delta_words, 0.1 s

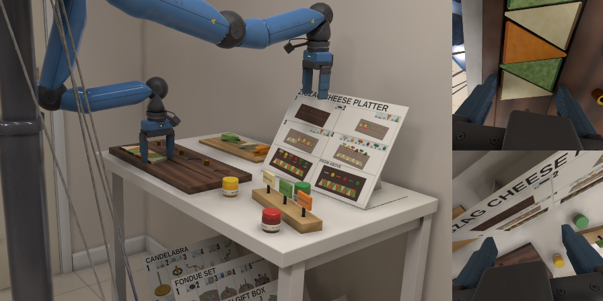R 271 248 1598, 0 100 0, 30 0 -95, 94. L -214 485 1693, 0 100 0, 80 0 60, 85. Base. Camera 520, 1 26 96, 100 -2 0

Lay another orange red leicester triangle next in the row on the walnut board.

R right 0 L right 1 up 7 away 1 B500500500
